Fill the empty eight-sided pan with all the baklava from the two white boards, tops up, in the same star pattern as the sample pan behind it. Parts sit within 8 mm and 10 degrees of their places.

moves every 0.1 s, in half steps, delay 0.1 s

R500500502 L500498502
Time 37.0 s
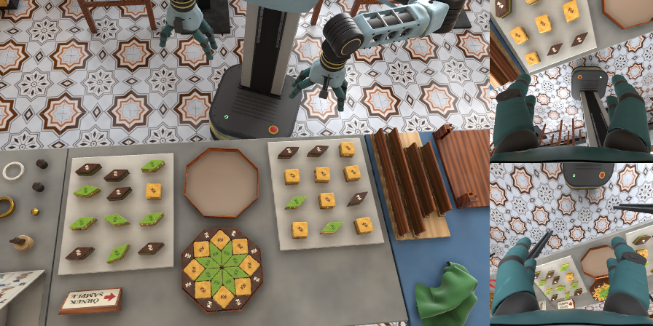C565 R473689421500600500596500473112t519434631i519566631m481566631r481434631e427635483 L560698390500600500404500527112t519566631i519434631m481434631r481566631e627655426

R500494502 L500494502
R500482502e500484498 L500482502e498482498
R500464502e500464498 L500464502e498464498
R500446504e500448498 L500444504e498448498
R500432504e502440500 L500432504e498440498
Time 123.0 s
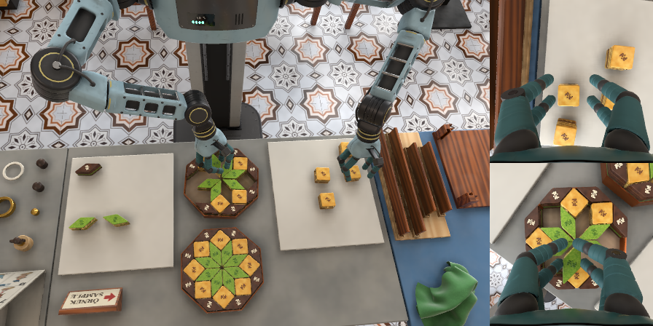C565 R495740356526592471427499431006t519487628i519509627m481521631r481480631e411658369 L598743355506592461401499483050t519533631i519467631m481467631r481533631e618657440

hold
R498498502
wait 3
R496498500 L494498502
hold
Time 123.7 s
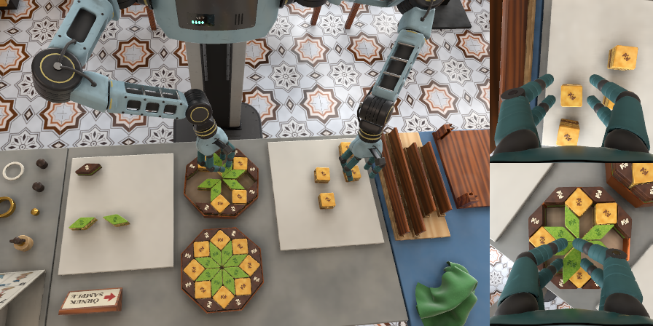C565 R496740357527592472428500430006t519487628i519509627m481521631r481480631e411658369 L598743355506592461401500484050t519533631i519467631m481467631r481533631e618657440

hold
R496500502
hold
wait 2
R498504500500502500500 L500504500500502500500
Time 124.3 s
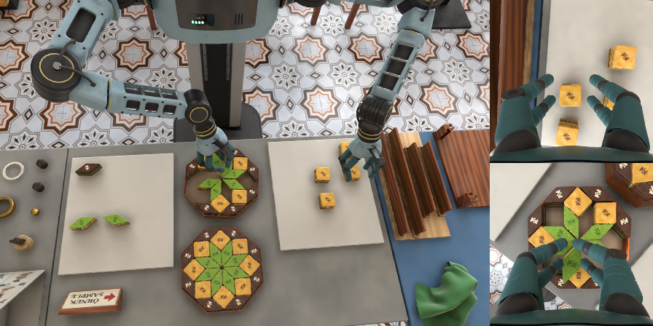C565 R496740357527592472428500431006t519487628i519509627m481521631r481480631e411658369 L598743355506592461401500484050t519533631i519467631m481467631r481533631e618657440

R498512500500504500500 L500512500
R498520502 L500520500
R498528502 L498526500
R498528502500502500500 L500526502
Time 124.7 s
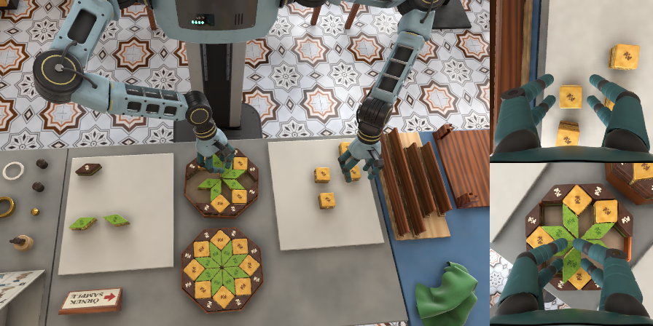C565 R496742357527592472427500432006t519487628i519509627m481521631r481480631e411659369 L598745355506592461401499484050t519533631i519467631m481467631r481533631e618657439

R498524502 L498522502500500498500
R498516502 L498516502
R498510502 L498510502t500494500i500506500m500506500r500494500
R498506502t500497501i500504501m500492498r500508497 Lt500488500i500512500m500512500r500488500
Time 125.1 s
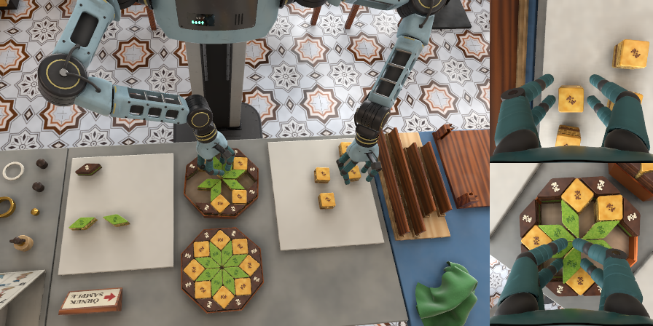C565 R496746357526592472426500432006t519487628i519509627m481521631r481480631e412662369 L598749355506592461401500484050t519533631i519467631m481467631r481533631e618658437

R498504502t500491502i500511503m500499499r500500499 L498502502t500488500
Rt500487502i500516503m500504500r500495500 Lt500497499i500505499m500505499r500495499
Rt500489502i500514503m500505500r500494500 Lt500498499i500506498m500509498r500492498
R498492502t500494501m500505501r500494501 L498492502t500497498i500509496m500513496r500487496
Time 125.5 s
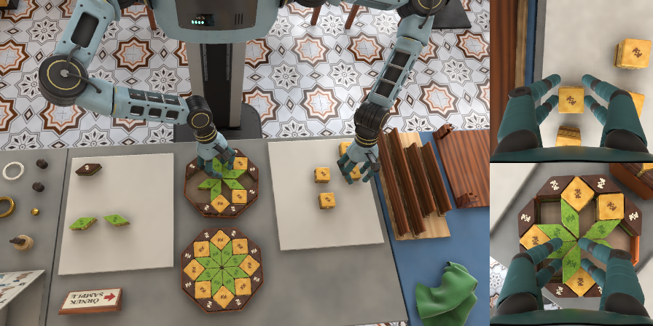C565 R495747357526592471426500432026t519478630i519520630m481523631r481477631e412662369 L598750355506592461401500484030t519523631i519477631m481472631r481528631e618658437

R498484502i500504501m500503501r500497501 L498480502r500487497
R498472502m500501500r500499500 L498462500i500506498
R494464500 L494448500i500502500
R478468489500498500500 L476448499500496500500
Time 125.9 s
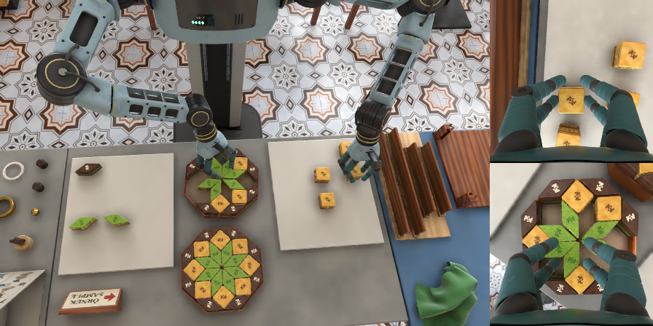C565 R495744357526592472426500432035t519474631i519526631m481526631r481474631e412661369 L598746355506592461401500484018t519520629i519485628m481473631r481527631e618658438

R455478476500496500500e462470511 L450456498500490500500
R424488457500492500500 L412470493500482500500
R400494444500488500500 L381480488500476500500e489498418
R382494434500488500500 L361488487500470500500e478498387
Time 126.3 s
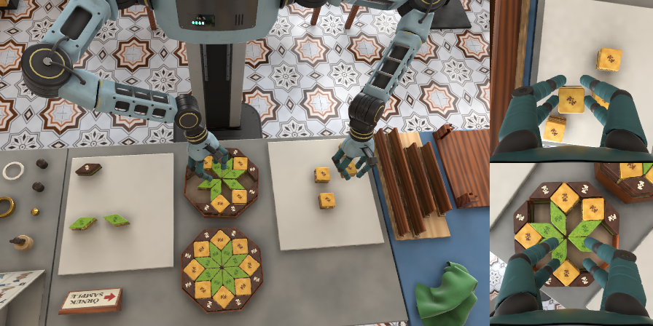C565 R488741353527592472428500430035t519474631i519526631m481526631r481474631e406657371 L590740354509592462402500478018t519520629i519485628m481473631r481527631e618657438

R373496431500488500500 L353492487500468500500e465500369
R373498429500488500500 L352494489500468500500e453506364
R373500429498486500500e426500557 L352496489500468500500e435512358
R373500429498486500500e434510556 L352498489500468500500e419514359
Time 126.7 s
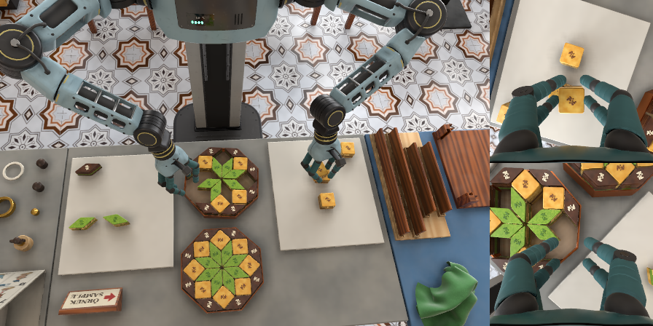C565 R468740341529592475434500425035t519474631i519526631m481526631r481474631e392652379 L567739351515592464408500462018t519520629i519485628m481473631r481527631e614657419

R371502429498486500500 L352498489500468500500
R371504429500486500500 L352500489498468502500
R371506429500486500500 L352502491498470502500
R375508429498486500500 L354504491498470502500
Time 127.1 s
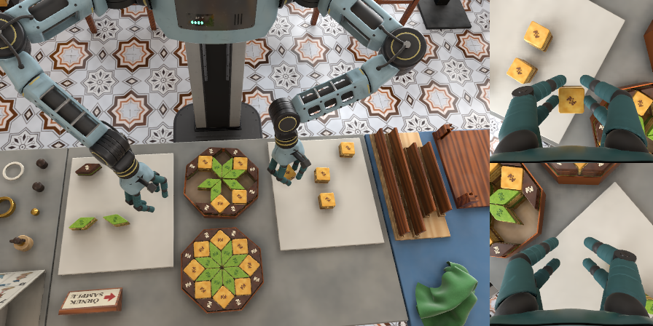C565 R448741329531592477440501420035t519474631i519526631m481526631r481474631e382653387 L543739349522592467416501445018t519520629i519485628m481473631r481527631e600660396

R381508432498488502500 L362504491500472502500
R402506446498490502500 L386504494500476500500
R431504463498492502500 L416504497500482500500
R461500479 L452502500
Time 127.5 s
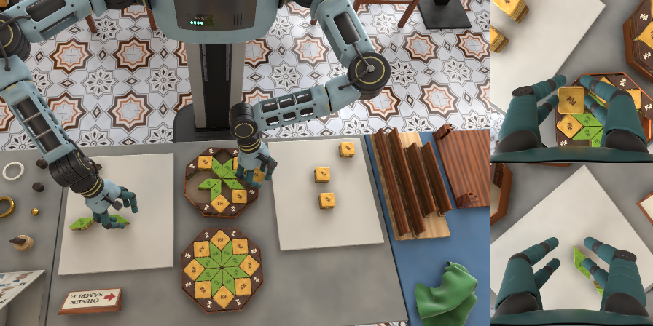C565 R429743318533592479445501416035t519474631i519526631m481526631r481474631e379656390 L522740347527592471426501433018t519520629i519485628m481473631r481527631e580666383

hold
R496498498
hold
R502498502500500500500
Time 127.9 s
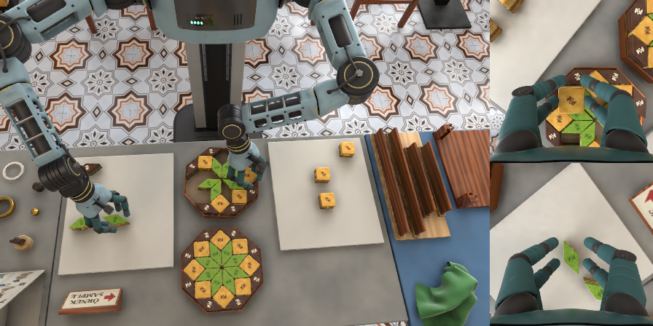C565 R426743316533592479447500415035t519474631i519526631m481526631r481474631e379657390 L518740347528592472428501431018t519520629i519485628m481473631r481527631e574668380

hold
R502498502
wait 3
R504498502 L506498502
R506498504
hold
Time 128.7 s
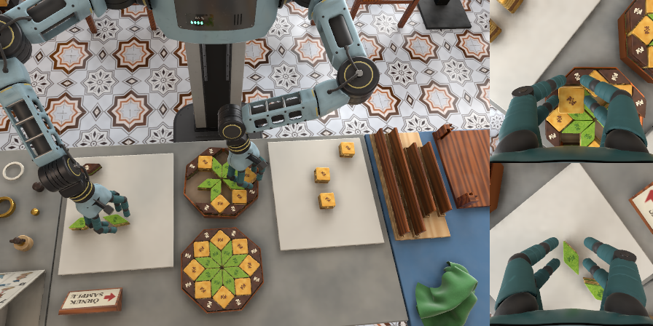C565 R426743316533592479447500415035t519474631i519526631m481526631r481474631e379657390 L518740347527592472428501431018t519520629i519485628m481473631r481527631e574668380

L504500502
R502498502
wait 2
R502504502500498500500t500499500i500501500m500501500r500499500 L500504504500496502500
R502512502500496500500 L500510504500492502500
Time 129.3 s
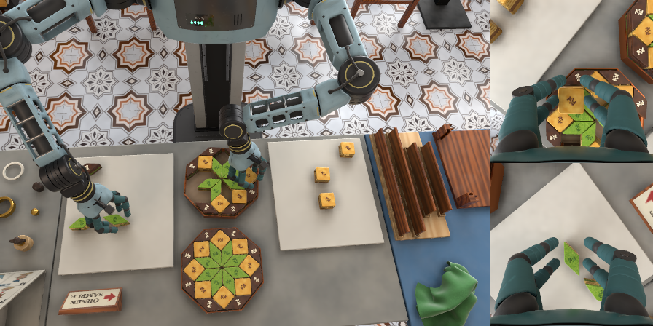C565 R426743316533592479447500415035t519474631i519526631m481526631r481474631e379657390 L518740347527592472428501431018t519520629i519485628m481473631r481527631e574667380

R502522502 L500520504
R502528502 L500526504
R502526502 L502528502
R502522502 L502524502
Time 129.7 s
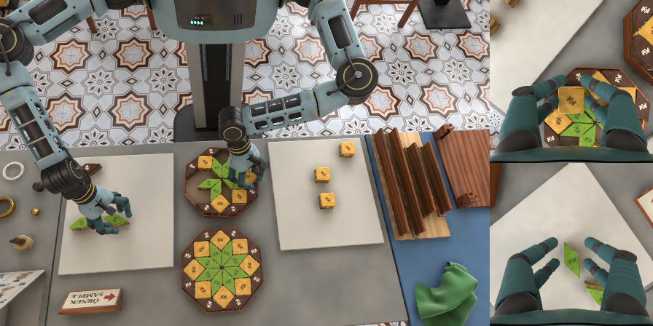C565 R427746316534592480448500415037t519473631i519527631m481527631r481473631e380659389 L518743347528592473430500429018t519520629i519485628m481473631r481527631e573669381

R500516502 L502516502
R500510502t500506500i500494500m500495500r500506500 L500510502
R502506502t500512500i500488500m500489500r500512500 L502506502t500503501i500496501m500508498r500492498
Rm500489500 L502504502t500509502i500488503m500500499r500499500
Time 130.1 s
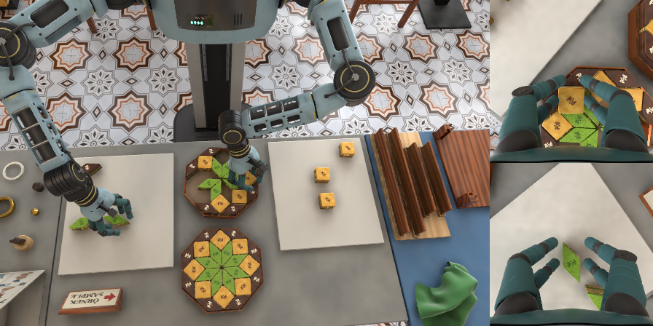C565 R427749316533592480448500415036t519474631i519526631m481526631r481474631e381660389 L518746347528592473430500429018t519520629i519485628m481473631r481527631e573671381

Rt500503499i500495499m500496499r500504499 Lt500512502i500483503m500495500r500505500
Rt500501498i500495497m500493497r500507497 Lt500510501m500494500r500506500
R502492502t500503497i500492496m500488495r500512495 L502494502r500506500
R500480502 L502484502
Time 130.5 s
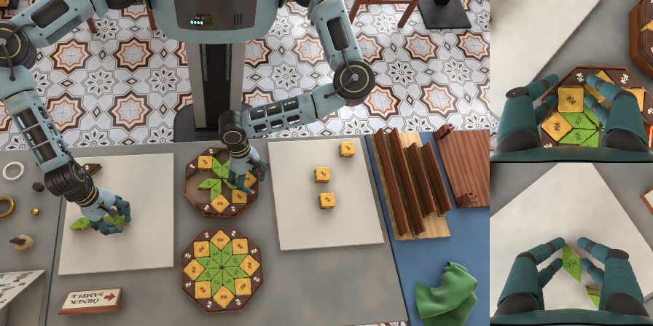C565 R427750316533592480448500415017t519483630i519516630m481521631r481479631e381661388 L518747347528592473430500429042t519530631i519472631m481470631r481530631e573671381

R500462502t500503499e494480504 L500470502i500498500m500499500r500501500
R504448504 L504462504
R520448507500508500500 L520468509498506500500
R542456512500516500500 L543480516500512500500
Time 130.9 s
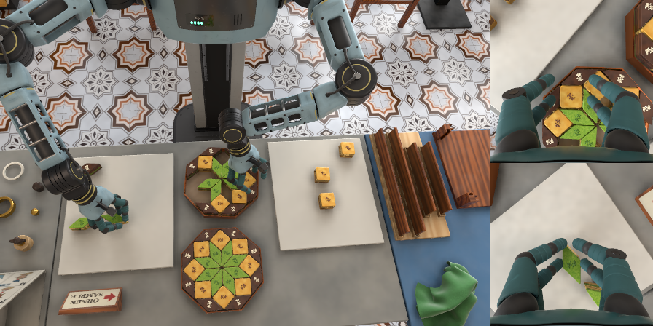C565 R427745316533592480448500415006t519487628i519509627m481521630r481480631e380658389 L518743347527592473430500429048t519532631i519468631m481467631r481533631e574669381

R573470521500528500500 L575490527500520500500e577472531
R599480526500536500500 L601494536500528500500
R613486532500542500500 L618496544500532500500
R621490534500546500500 L624496546500536500500
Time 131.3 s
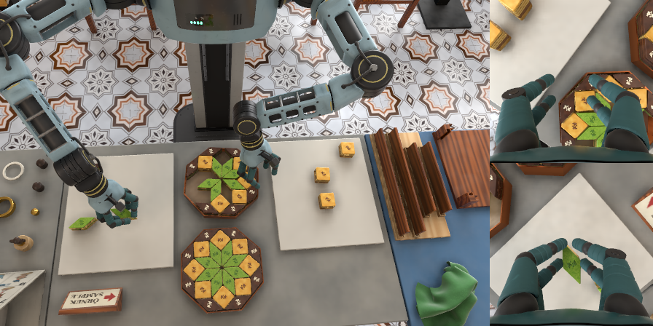C565 R436740318530592476438500422006t519487628i519509627m481521630r481480631e381654389 L528741351525592470423500436048t519532631i519468631m481467631r481533631e584665385

R621492536500548498500e554482450 L624498546500536498500
R619496536500548498500 L624500546502536498500
R619496536500548498500 L624500548502536498500
R619498536500548500500 L622502548502536500500
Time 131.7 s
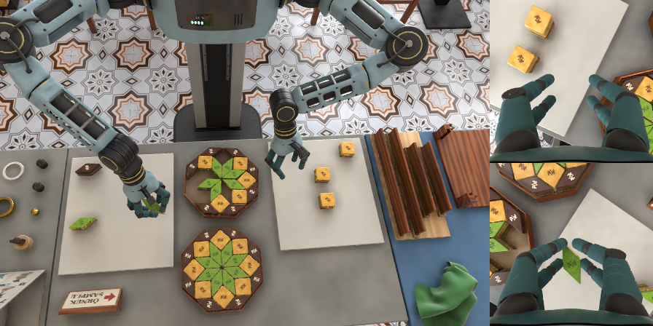C565 R455739323523592469420500440006t519487628i519509627m481521630r481480631e388651381 L548741357518592465412500453048t519532631i519468631m481467631r481533631e604661401

R619498536498548500500 L622502548500536500500
R619500538498548498500 L622504548500534500500
R617502538498548498500 L622504548500534500500
R615502538500548498500e621522458 L622506548500536500500
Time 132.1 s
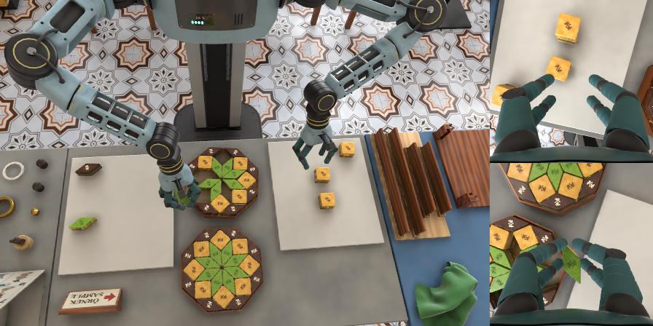C565 R474739329513592464407499463006t519487628i519509627m481521630r481480631e402653372 L567741365511592463404500472048t519532631i519468631m481467631r481533631e616658428

R615502536500548498500 L620506546498536498500e499490650
R609504534500546500500 L616506544498534498500e489488626
R589504529498538500500 L595504537498528498500
R565504524498526500500 L571504527500520498500
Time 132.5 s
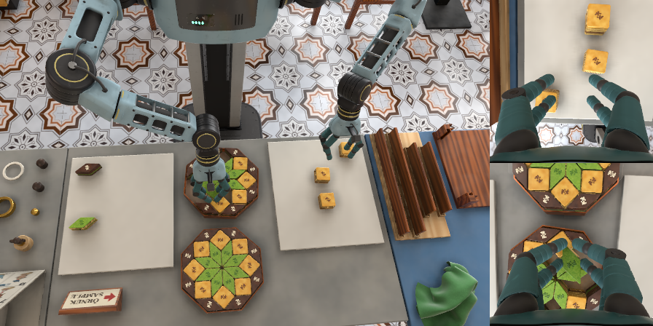C565 R492739334504592462401500490006t519487628i519509627m481521630r481480631e422656366 L587742372503592461400499491049t519532631i519468631m481467631r481533631e617657453

R537500515498514498500 L539502517500512498500
R514500507 L516500509
R502500504500502498500 L504498504
hold
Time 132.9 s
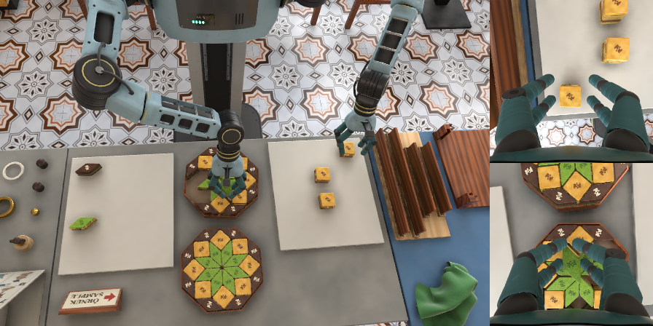C565 R501740337499592461400500501006t519487628i519509627m481521630r481480631e431659366 L596743375500592461400500500048t519532631i519468631m481467631r481533631e616655461

hold
hold
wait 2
R494498500 L494498502
hold
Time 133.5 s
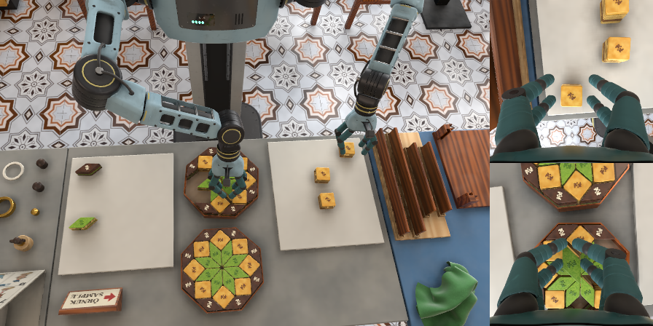C565 R501740337499592461400500502006t519487628i519509627m481521630r481480631e431659366 L596743376500592461400500500048t519532631i519468631m481467631r481533631e616655461

hold
hold
hold
R498504500 L498506500t500501500i500499500m500499500
R498512500 L500512498
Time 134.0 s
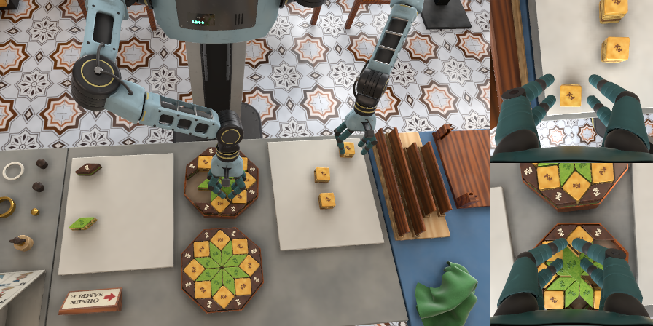C565 R500740337499592461400500502006t519487628i519509627m481521630r481480631e431659366 L595743376500592461400500500049t519532631i519468631m481467631r481533631e616655461

R498522500500498500500 L500522498
R498528500 L500526500
R498528502 L498526502
R498524502 L498522502
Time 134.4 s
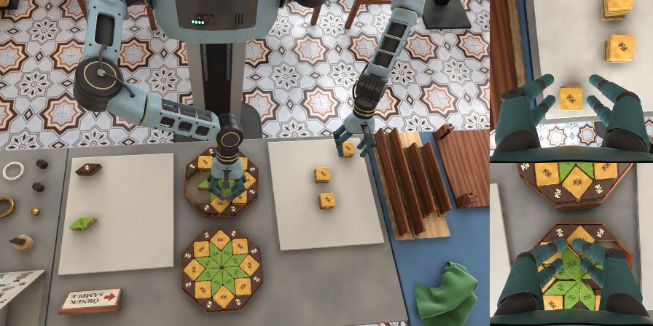C565 R500744337500592461400500501006t519487628i519509627m481521630r481480631e431660366 L596747375500592461400500500050t519533631i519467631m481467631r481533631e617656459

R498516502 L498516502
R498510502 L498510502t500494500i500506500m500506500r500494500
R498506502t500497501i500504501m500492498r500507498 L498506502t500488500i500512500m500512500r500488500
Rt500491502i500512503m500500499r500500499
